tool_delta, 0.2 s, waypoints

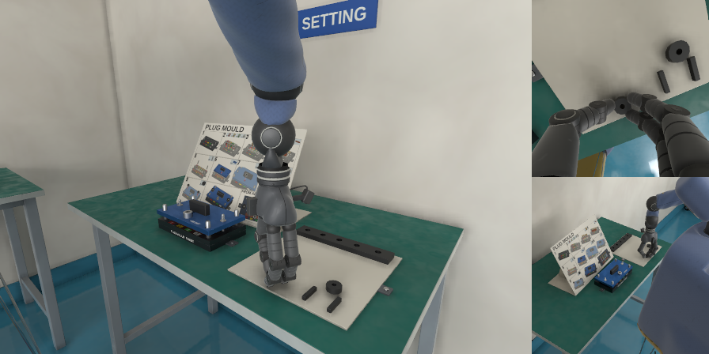R 12 329 534, 0 100 0, 36 0 -93, 18, tips 0 -20 176, 15 20 178, -15 20 178. Base. Camera 1136, 0 26 97, 100 1 0

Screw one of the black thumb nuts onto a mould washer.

R499498490500500499485t500508497i500494498m500494498
